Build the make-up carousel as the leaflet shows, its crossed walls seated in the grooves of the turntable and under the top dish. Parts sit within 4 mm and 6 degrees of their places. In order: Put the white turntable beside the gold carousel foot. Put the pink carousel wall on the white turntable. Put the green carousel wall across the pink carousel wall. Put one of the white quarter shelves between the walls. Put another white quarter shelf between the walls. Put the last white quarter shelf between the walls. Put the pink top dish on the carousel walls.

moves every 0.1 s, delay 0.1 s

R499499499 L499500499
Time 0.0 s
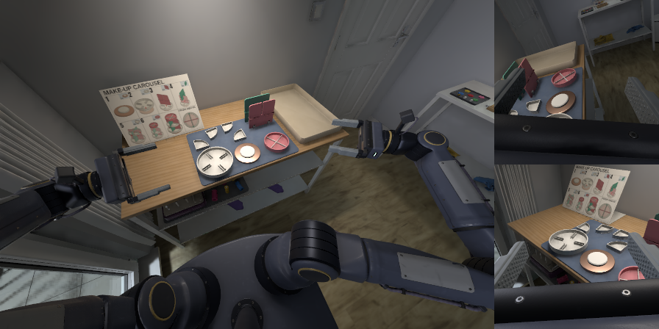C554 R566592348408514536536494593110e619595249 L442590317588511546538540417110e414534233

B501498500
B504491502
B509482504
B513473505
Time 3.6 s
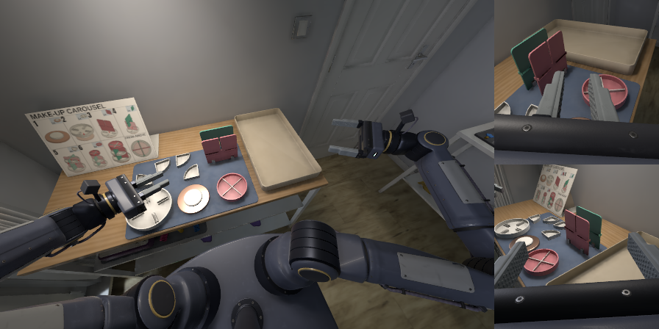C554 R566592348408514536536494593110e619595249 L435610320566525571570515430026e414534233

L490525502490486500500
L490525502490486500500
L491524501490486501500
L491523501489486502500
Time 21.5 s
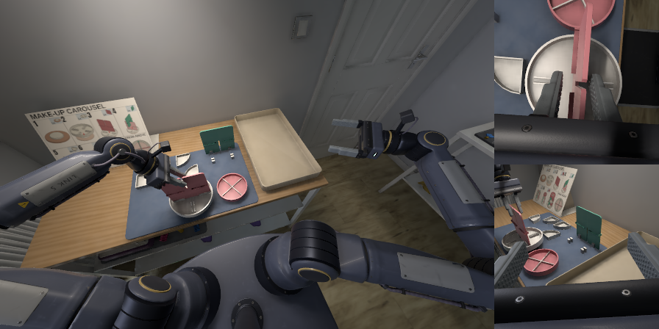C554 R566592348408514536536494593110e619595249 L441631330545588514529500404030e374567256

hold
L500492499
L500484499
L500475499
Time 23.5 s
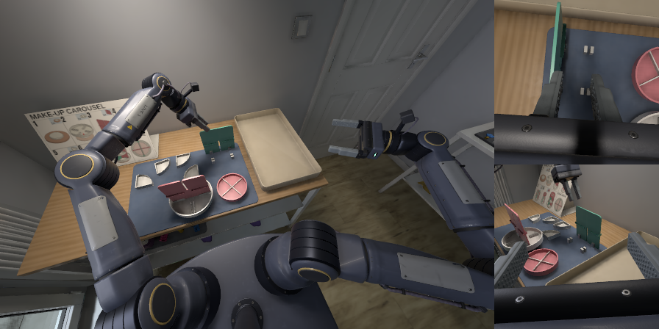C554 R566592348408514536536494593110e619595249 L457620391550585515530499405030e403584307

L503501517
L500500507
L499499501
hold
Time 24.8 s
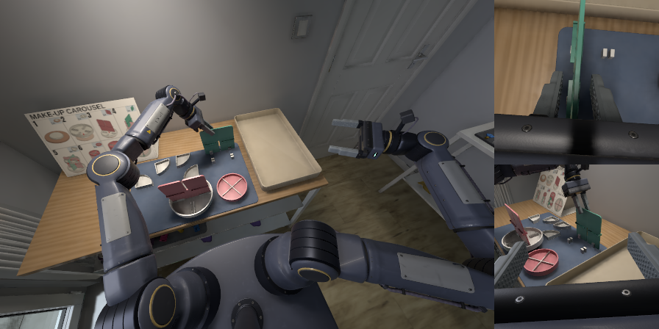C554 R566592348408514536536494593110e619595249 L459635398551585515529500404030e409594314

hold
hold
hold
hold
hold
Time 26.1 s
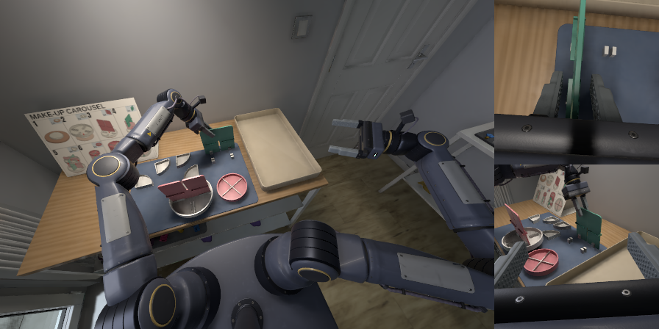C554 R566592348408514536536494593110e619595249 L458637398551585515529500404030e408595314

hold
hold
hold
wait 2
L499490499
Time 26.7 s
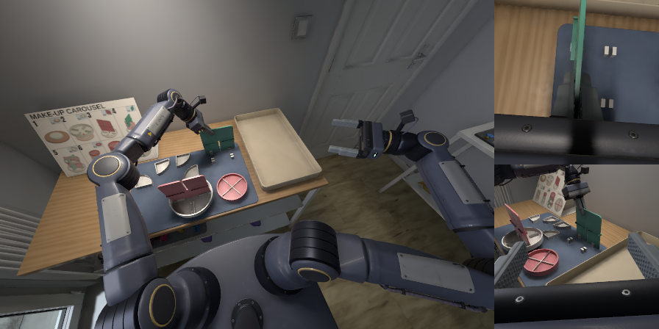C554 R566592348408514536536494593110e619595249 L458637398551585515529500404005e408595314

L499481498
L500474498500499500500
L499471496500497500500
L497473489500493499500
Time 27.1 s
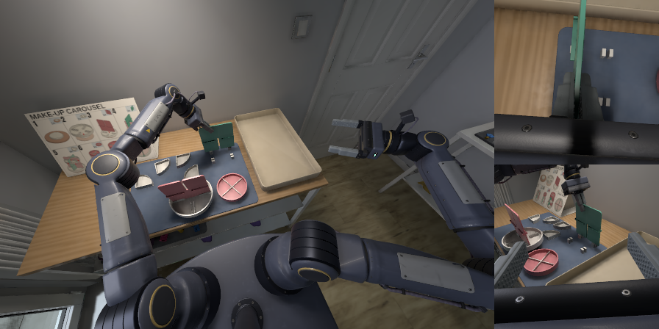C554 R566592348408514536536494593110e619595249 L458629398550585515530500405005e410590313

L496477481500488499500
L494476475501483499500
L493473472500481500500
L492471471500481500500e481464465
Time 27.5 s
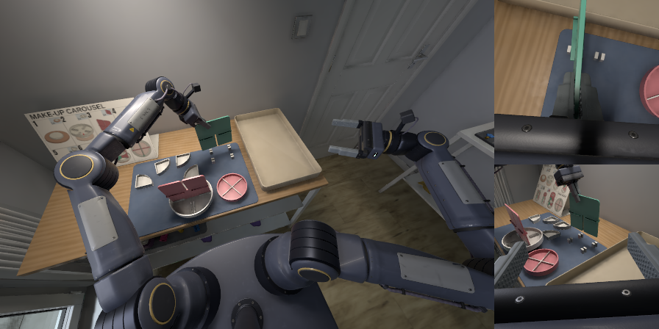C554 R566592348408513536536494593110e619595249 L457619390546585526549500413005e398579301

L493471472500482500500
L493471471500481500500
L492473471500481499500
L492473471500481499500
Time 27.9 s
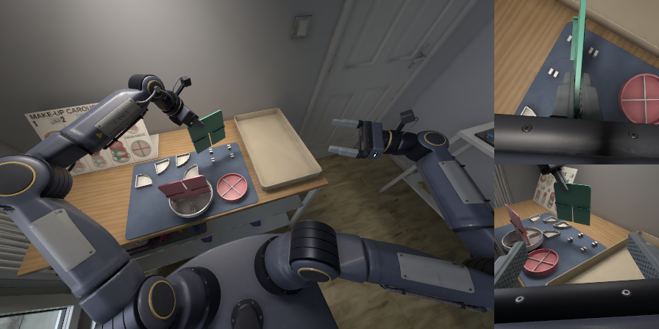C554 R566592348408513536536494593110e619595249 L454607378537585538571500430005e393563286

L492473471500481500500
L492473471500481500500
L492474471500481500500
L491475469499481500500
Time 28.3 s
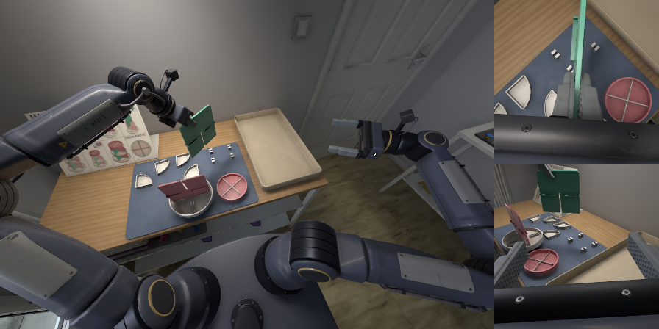C554 R566592348408513536536494593110e619595249 L450597368526585546587500450005e394553273

L492478467499481500500
L492481466500481500500
L492485465500481500500
L492490464500482500500
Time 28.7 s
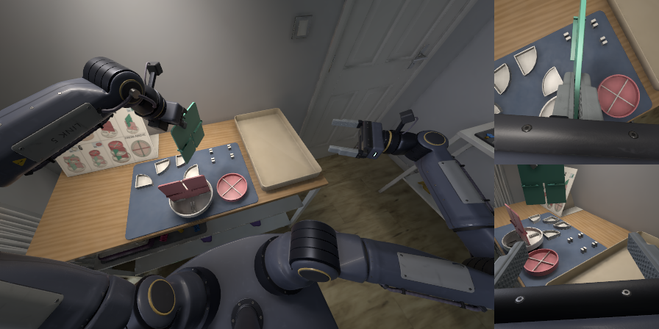C554 R566592348408513536536494593110e619595249 L447587352510585552598500481005e402540252

L492493463500481500500
L492497462500481500500
L492500462500481500500
L493502465500483500500
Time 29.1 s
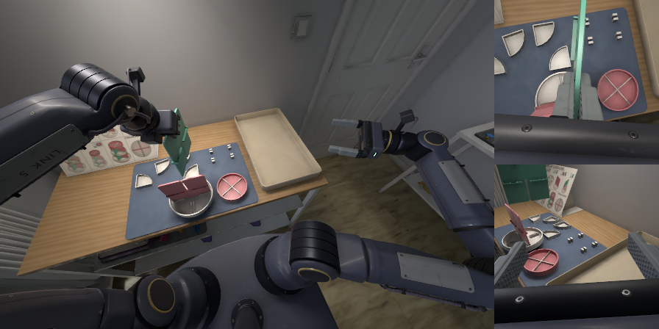C554 R566592348408513536536494593110e619595249 L443585336495585553600500509005e414535233

L494502470500486500500
L496502479500491500500
L497501488500494500500
L498500494
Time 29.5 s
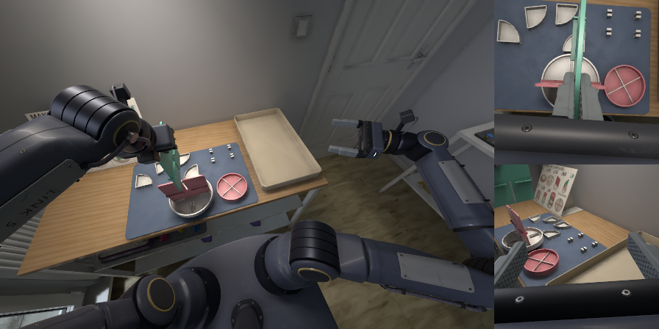C554 R566592348408513536536494593110e619595249 L441586325485585551596500527005e422534222

hold
hold
hold
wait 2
L499500500
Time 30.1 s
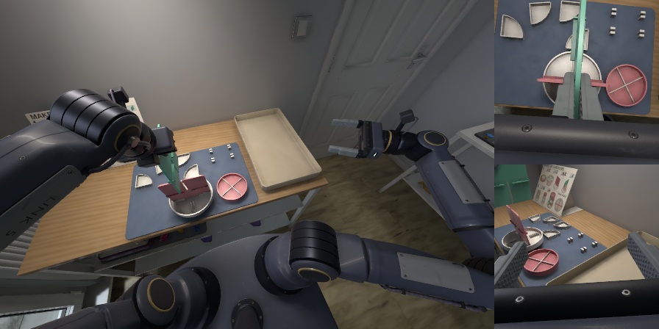C554 R566592348408513536536494593110e619595249 L441586325485585551596500529005e422534222

hold
hold
hold
L499502498
L500505496
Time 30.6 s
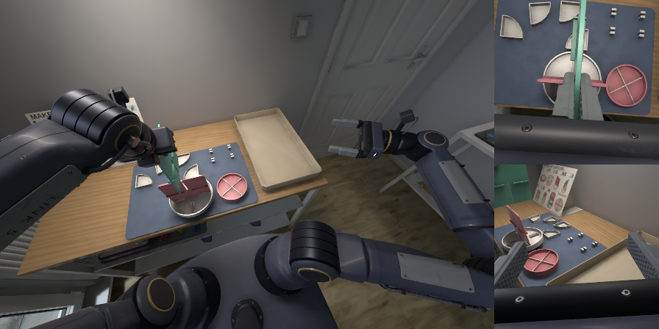C554 R566592348408513536536494593110e619595249 L441587325485585551596500529005e422534222

L501508495
L501511495
L500517496
L499522498
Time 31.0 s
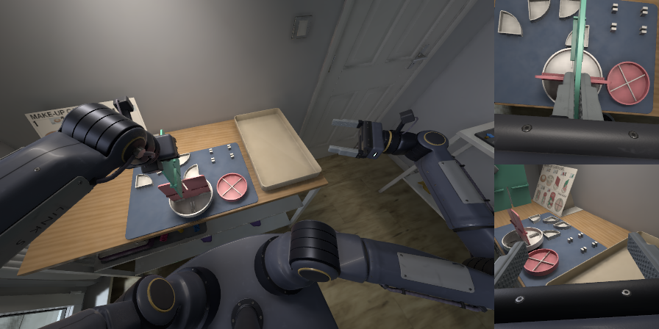C554 R566592348408513536536494593110e619595249 L442592323485585551596500529005e423534220

L499530499
L499533500
L499529499
L499520499
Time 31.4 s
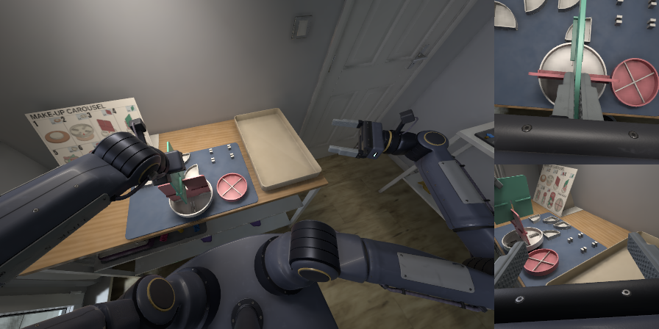C554 R566592348408514536536494593110e619595249 L442604323485585551596500529005e421534223

L499510499
hold
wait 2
L500502499
L500505499
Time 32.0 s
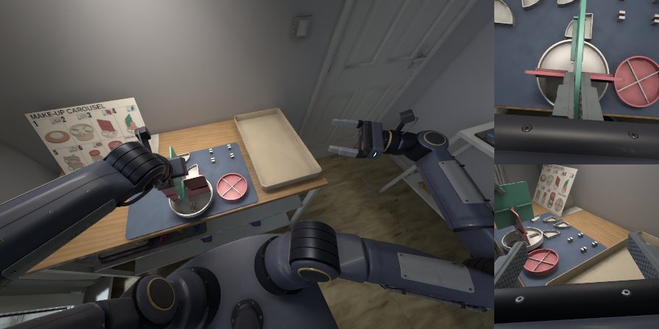C554 R566592348408513536536494593110e619595249 L442608323485585551596500529005e419534226

L499508499
L499510500500499499500
L499511501
L498511503
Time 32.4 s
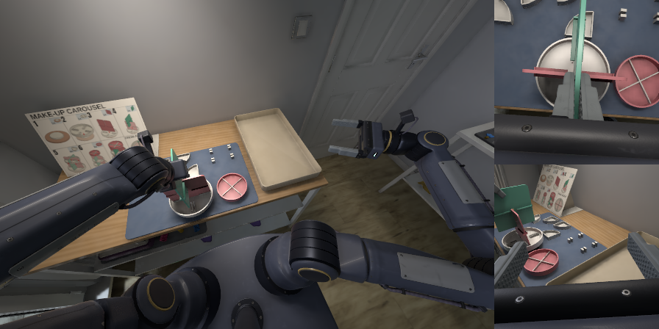C554 R566592348408513536536494593110e619595249 L442612323485585550595500530005e416534230

L498515504
L498520503
L498526501e480507525
L498527499e480509526
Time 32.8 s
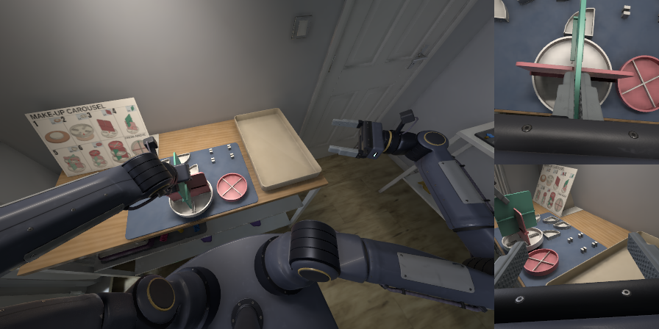C554 R566592348408513536536494593110e619595249 L441620325485585551595499530005e409536239

L499523498e486507522
L500517499
L499511499
L499507499
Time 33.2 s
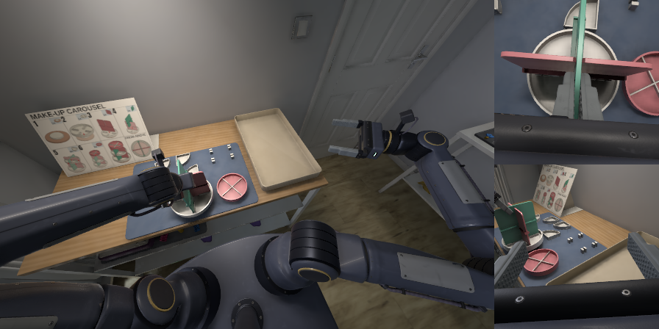C554 R566592348408514536536494593110e619595249 L441630325485585550595500530005e404539247

hold
hold
hold
L500502499500500500525
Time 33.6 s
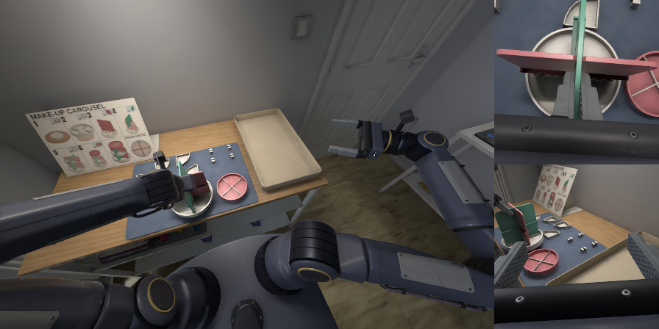C554 R566592348408513536536494593110e619595249 L441630325485585551595499530005e404539247

hold
L499502499
hold
hold
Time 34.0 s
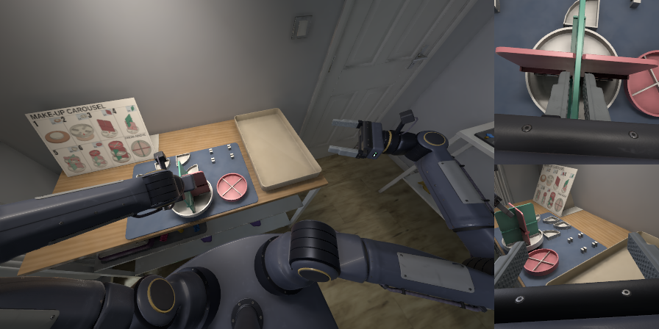C554 R566592348408513536536494593110e619595249 L441631325484585551595500530028e404539248

hold
hold
hold
L499491499500500500494
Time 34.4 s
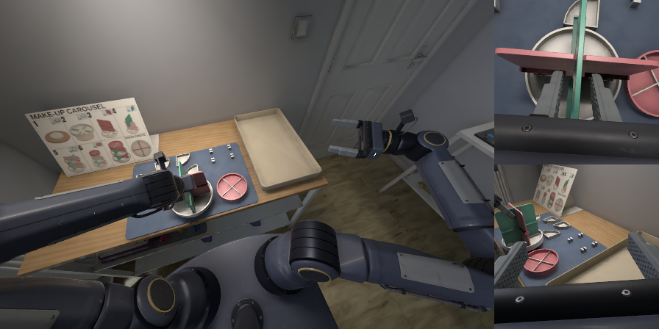C554 R566592348408513536536494593110e619595249 L441631325485585551595500530030e404539248

L499481499
L499472500
L497471501499499500500
L488478507498497499500
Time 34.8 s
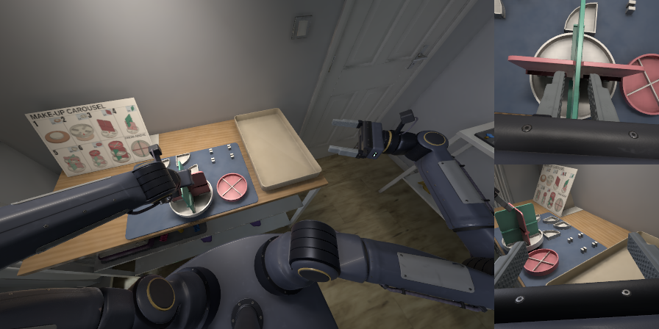C554 R566592348408513536536494593110e619595249 L440621325484585550595500530024e409536238

L478490513497494498500
L465503519494491498500
L457514522493488497500
L456523521493487496500
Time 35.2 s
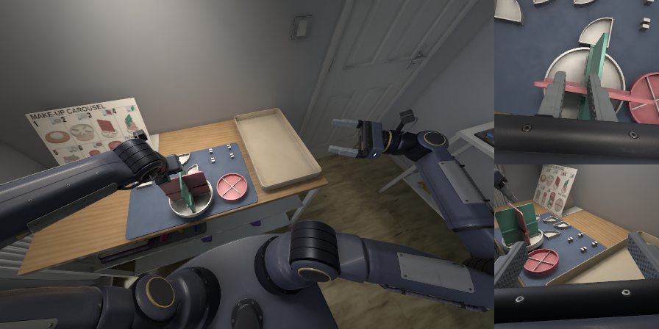C554 R566592348408513536536494593110e619595249 L427621333481589541591499542024e403539245

L457529519493487496500e471522533
L459532518493487496500
L459533518493487496500
L460533518494487496500
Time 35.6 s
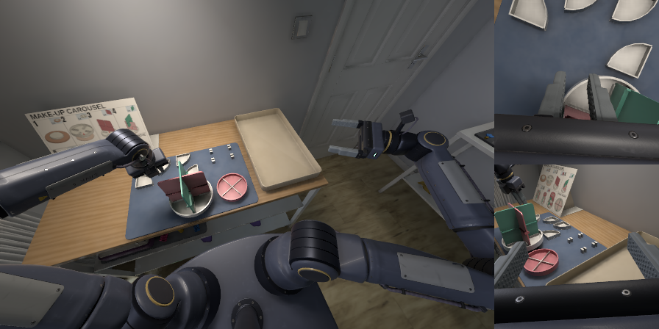C554 R566592348408514536536494593110e619595249 L409635342481595526580500559024e391550259

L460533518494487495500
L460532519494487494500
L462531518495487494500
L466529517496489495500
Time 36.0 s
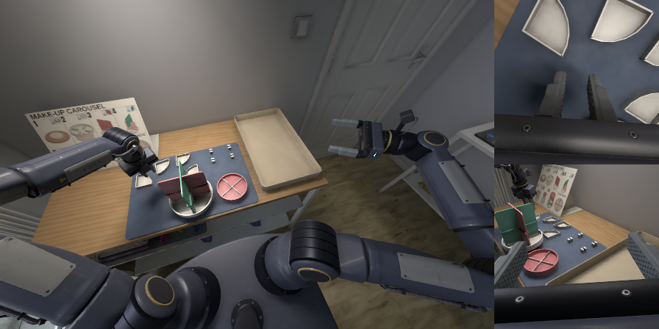C554 R566592348408514536536494593110e619595249 L392649350485598514567500574024e384562271

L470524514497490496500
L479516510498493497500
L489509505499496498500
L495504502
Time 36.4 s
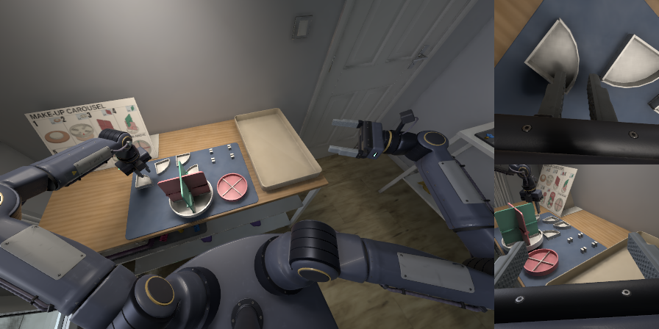C554 R566592348408514536536494593110e619595249 L383657355489599508559500581024e381571277

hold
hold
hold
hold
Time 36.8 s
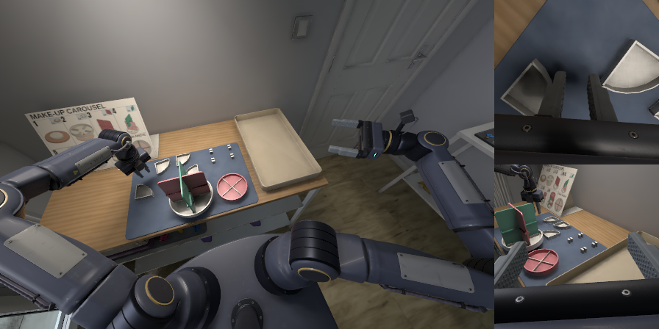C554 R566592348408514536536494593110e619595249 L383658355489599508559500581024e380572278

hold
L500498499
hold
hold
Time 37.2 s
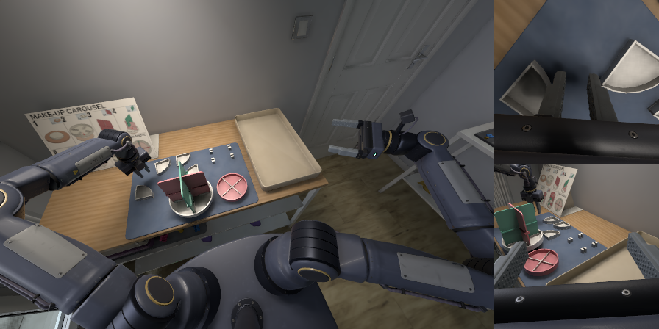C554 R566592348408514536536494593110e619595249 L383657355489599508559500581024e380571277

hold
L503500494
L505501487
L509501477500501500500
L511503470
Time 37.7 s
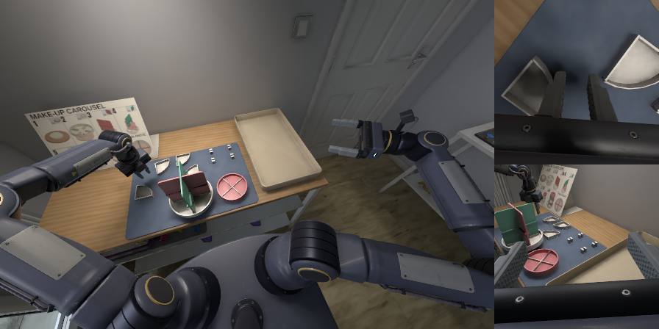C554 R566592348408514536536494593110e619595249 L384658352489599508559500581024e380568274

L510509473e498493485
L508516479e496500492
L504520488499501500500
L501520495
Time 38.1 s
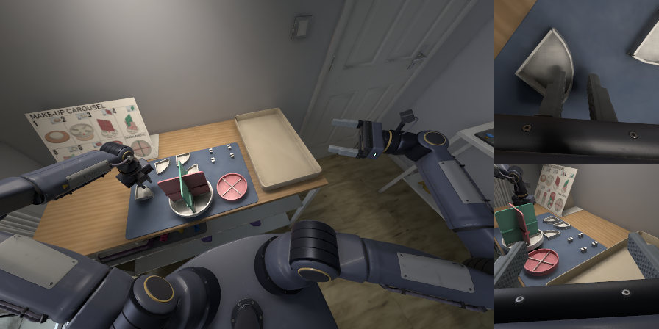C554 R566592348408514536536494593110e619595249 L388663342489599508559500580024e379567270

L500514499500500500500
L500508499
hold
hold
